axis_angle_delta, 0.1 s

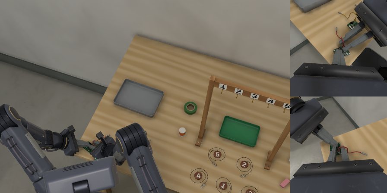R 393 240 788, 30 72 -63, 92 -39 -1, 15. L 389 276 781, 42 -54 -73, -80 -60 0, 0. Camera -290 -252 2486, 50 17 -85, 29 -96 -2

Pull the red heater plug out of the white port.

right position: 0.0 0.1 0.0; gripper: 0.0
left position: 0.0 0.0 -0.9; rotation: 0.59 0.80 0.11 1.1; gripper: 0.0
